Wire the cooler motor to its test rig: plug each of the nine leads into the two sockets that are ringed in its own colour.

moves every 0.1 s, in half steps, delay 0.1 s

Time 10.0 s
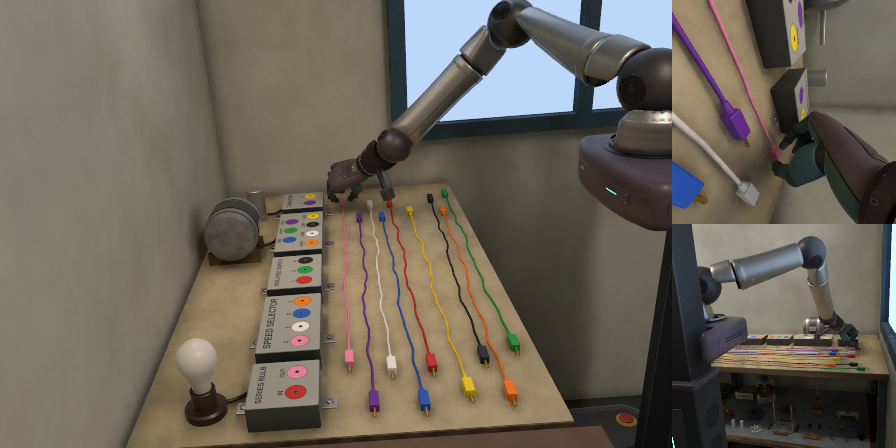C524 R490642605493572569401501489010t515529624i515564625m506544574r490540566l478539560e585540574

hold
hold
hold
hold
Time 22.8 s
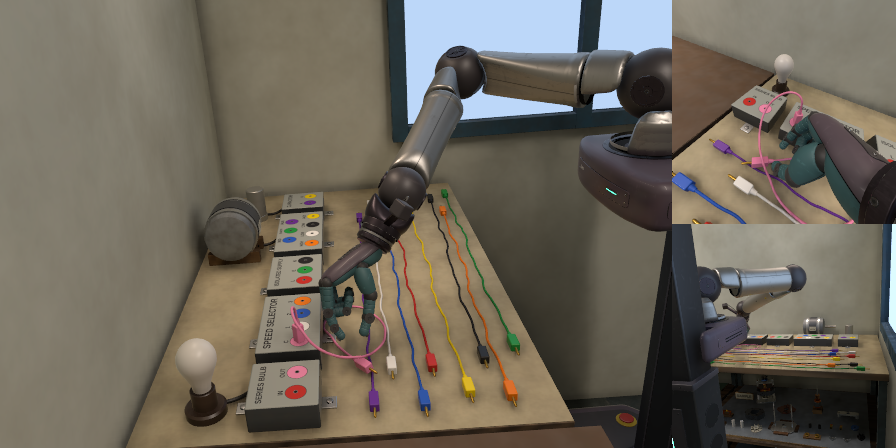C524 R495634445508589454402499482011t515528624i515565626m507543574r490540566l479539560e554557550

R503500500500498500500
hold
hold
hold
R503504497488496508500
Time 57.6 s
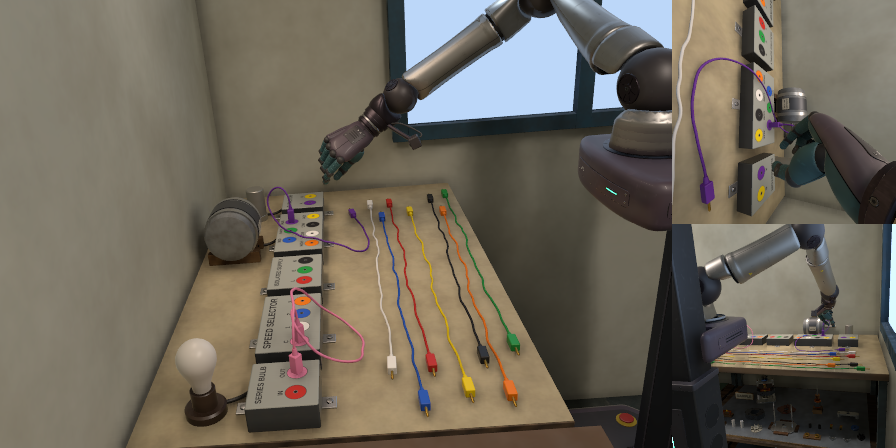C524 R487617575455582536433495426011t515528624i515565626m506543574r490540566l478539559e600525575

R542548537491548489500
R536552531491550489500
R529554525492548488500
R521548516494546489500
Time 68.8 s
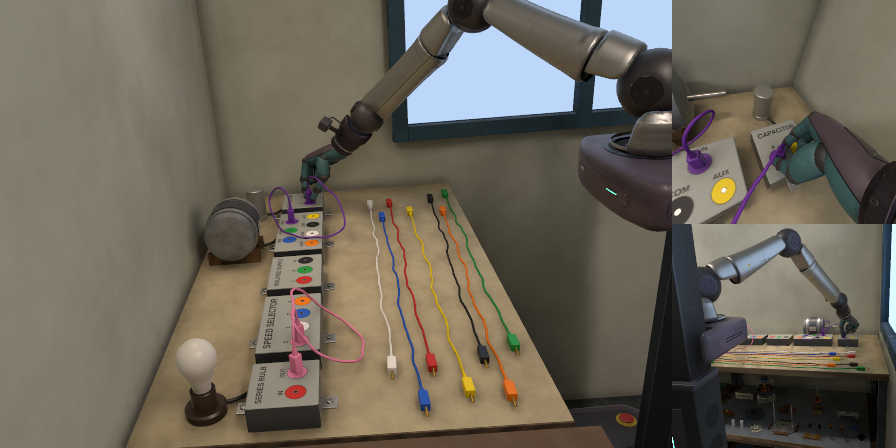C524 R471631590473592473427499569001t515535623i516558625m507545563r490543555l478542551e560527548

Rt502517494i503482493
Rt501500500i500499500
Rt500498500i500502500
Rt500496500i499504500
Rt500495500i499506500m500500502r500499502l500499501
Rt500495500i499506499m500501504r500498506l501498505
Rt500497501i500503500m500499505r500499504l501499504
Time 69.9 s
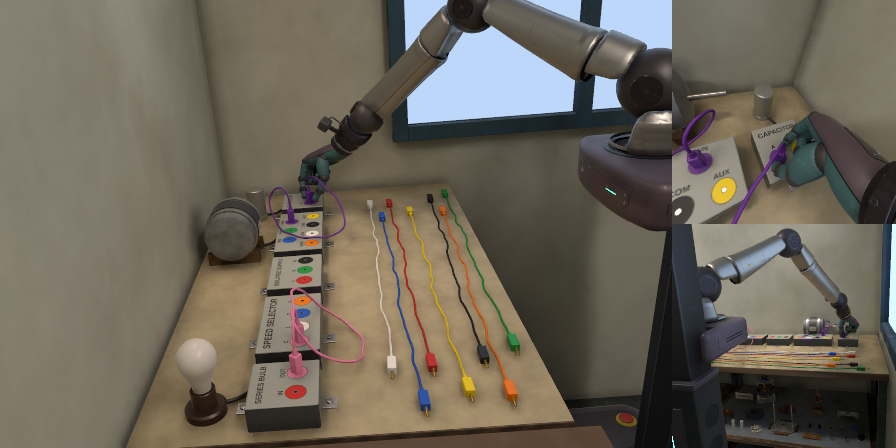C524 R471631590473592472427500569011t515528625i515565626m507543571r490540563l479539557e560527548

R515468510m500500502r500500502l500500502
R519456514507496498500m500500502
R524444515512490495500m500500502r500500501
R529438515521482491500
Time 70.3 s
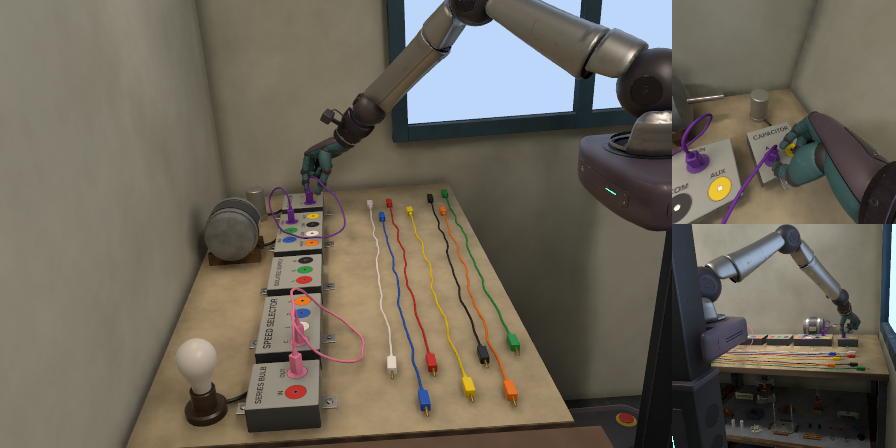C524 R473626592474593474427499568011t515529624i515565626m506544573r490540566l478539559e562524548

R536438513526476488500
R545444510530472487500
R554454508533472486500
R561468506533472486500e533450492
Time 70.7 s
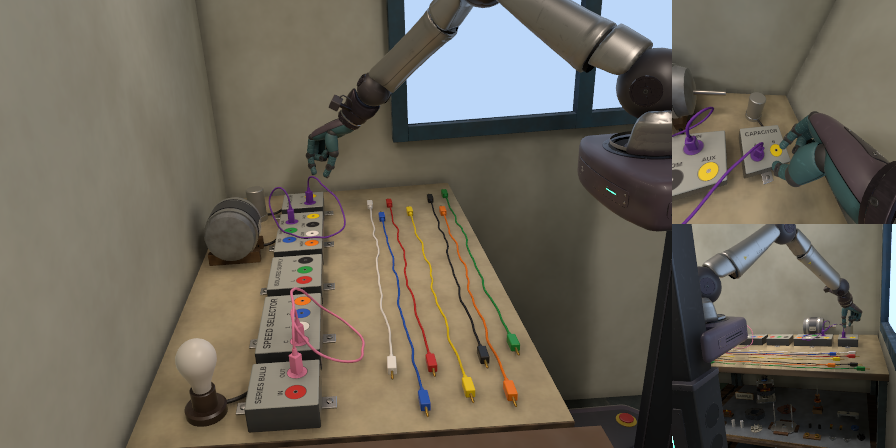C524 R479617595482597485418494557011t515529624i515565626m506543574r490540566l479539560e565515545

R567482502534470485500
R568500501534470485500
R569514499534470485500
R566528497534470485500
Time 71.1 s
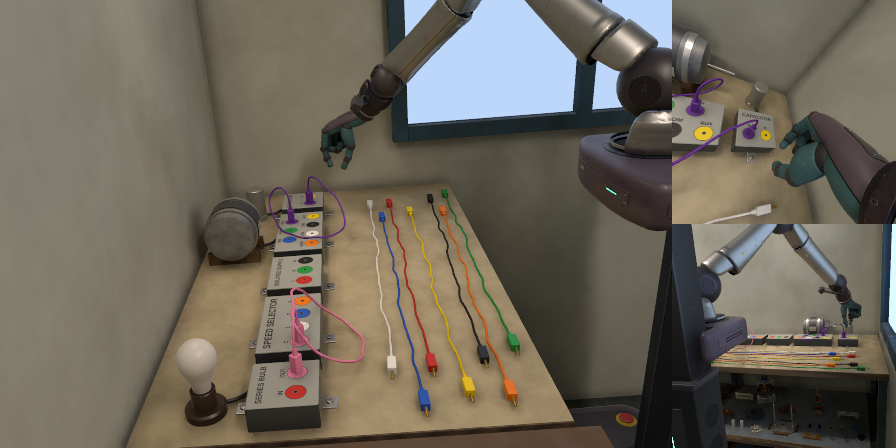C524 R490615596491600502410491542011t515529624i515565626m506543574r490540566l479539560e571508545

R562536496534470485500
R558544495534470485500
R552550495534470485500
R545552494533470486500
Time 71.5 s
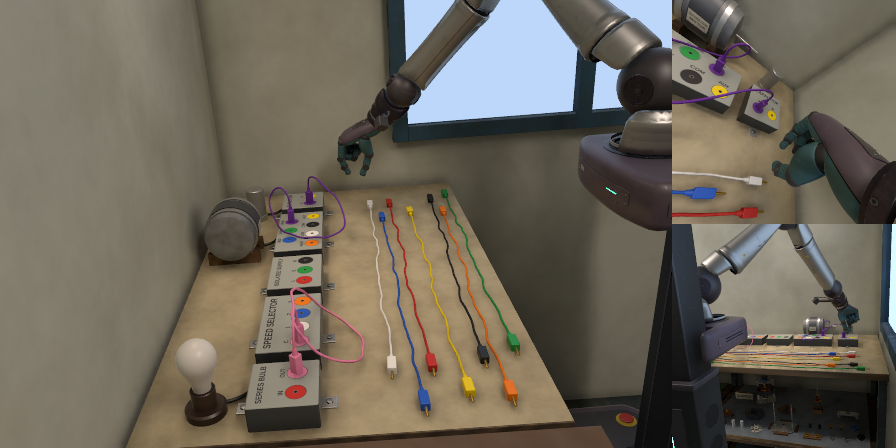C524 R500621597498598520403493524011t515529624i515565626m506543574r490540566l479539560e581507553

R536554495533470486500
R528548495532472488500
R520538496528476490500
R511526496521482491500
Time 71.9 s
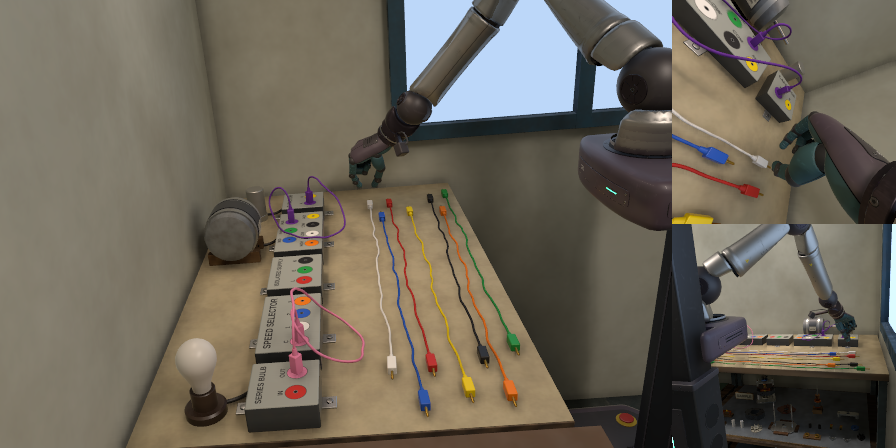C524 R506629597500592538400497507011t515529624i515565626m506543574r490540566l479539560e588513563

R507516498512488495500
R504506498507494498500
hold
hold
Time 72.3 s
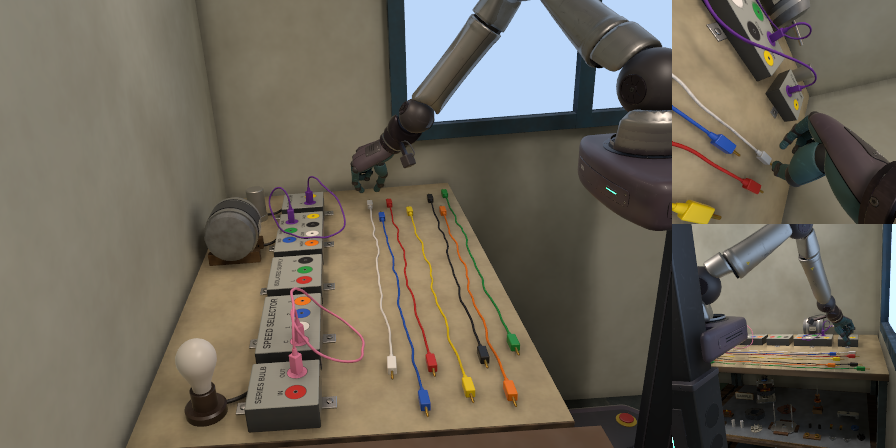C524 R507632597500589545400500500011t515529624i515565626m506543574r490540566l479539560e588516565

hold
R502504501506500500500
R502512504511500499500
R502524507520500499500
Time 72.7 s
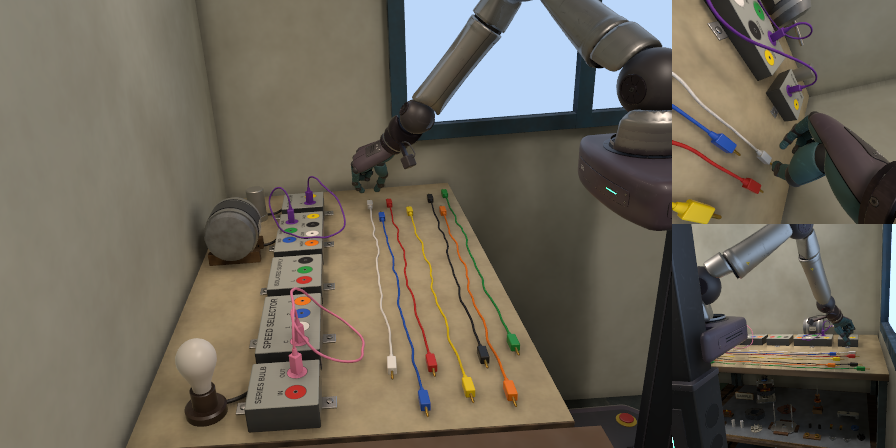C524 R507633598500589546400500500011t515529624i515565626m506543574r490540566l479539560e588516565

R502534507527498500500e494546522
R503540505535498499500e489558525
R505544504540498500500e483562522
R503538500537498500500
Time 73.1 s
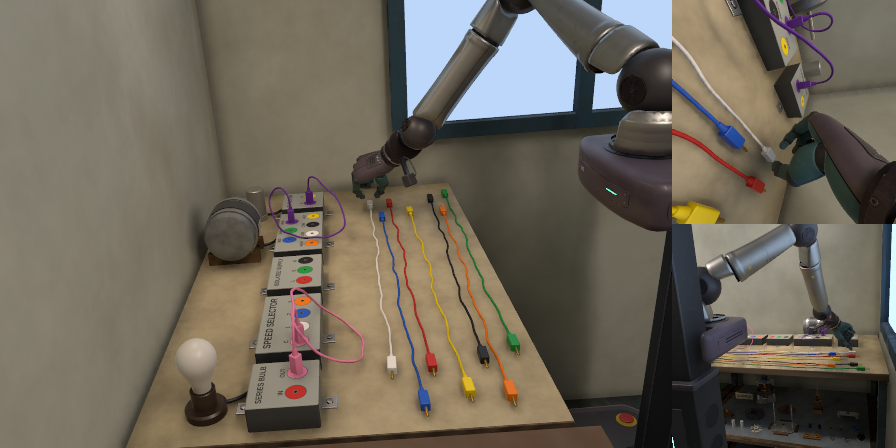C524 R507638600500580559400501499011t515529624i515565626m506543574r490540566l479539560e587522568

R500534497531498501500
R500522497523498501500
R501512496
hold
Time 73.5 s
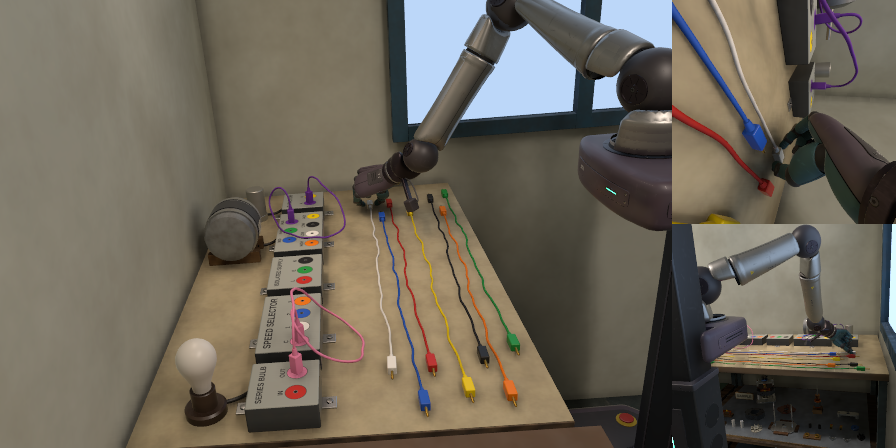C524 R506643600499569572400500498011t515529624i515565626m506543574r490540566l479539560e583530569

R504502498503500500500
R503500500
hold
hold
hold
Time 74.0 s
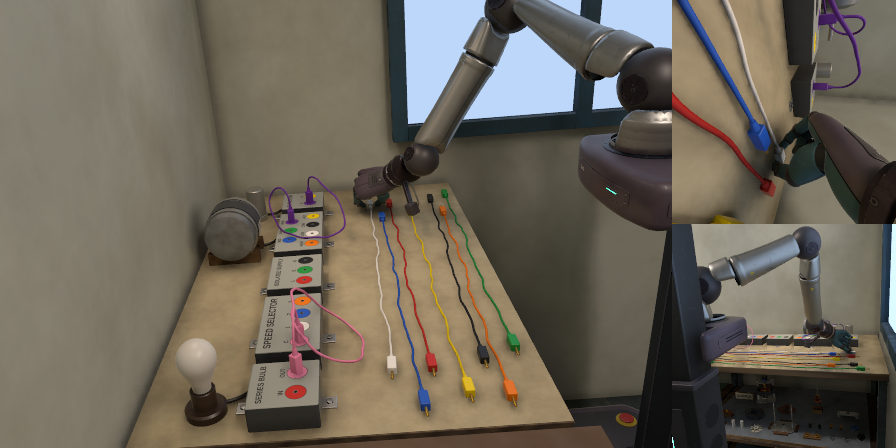C524 R507643600499568573400500498010t515529624i515565626m506543574r490540566l479539560e582531569

hold
hold
R502500501i499500500
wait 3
Rt501505500i501494500
hold
Rt500505500i501493500
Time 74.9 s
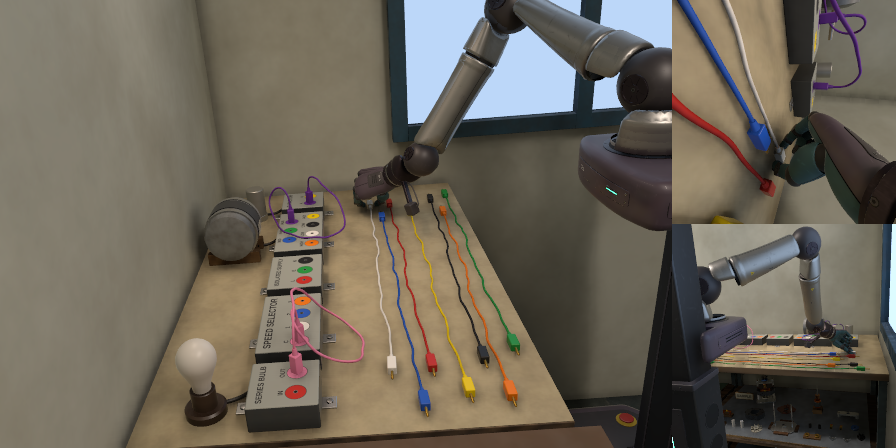C524 R507643600499568573400500498008t515530624i515564626m506543574r490540566l479539560e582531569

Rt500505500i501492499
Ri501492499
Rt500501500i501495499
Rt501511496i502486495m500500498r500500499l500501499
Rt502522491i504476489m500500497r500500497l501500497
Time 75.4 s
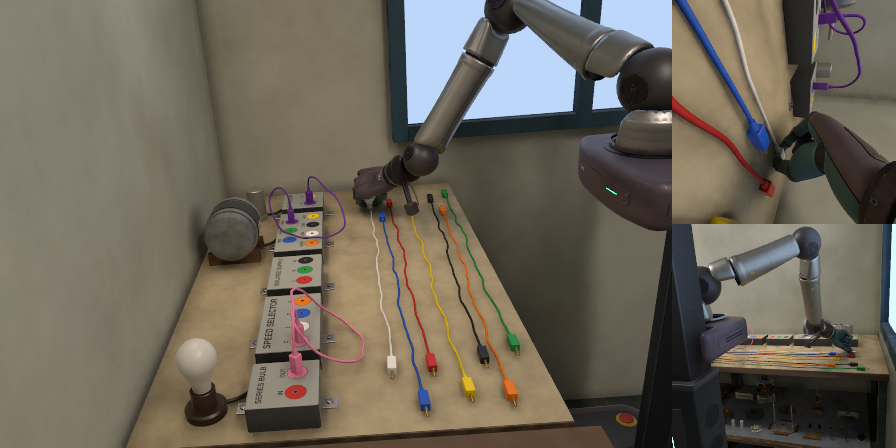C524 R506643600499568573400500498003t515534625i515560627m506544574r490540566l479539560e582531569

R504498498t503529487i506469485
R504496495m500500497r500500497l501501497
R505494491496500499500t506526488m500500497r500500497l501501497
R501472493490502502500t509526488m500500497
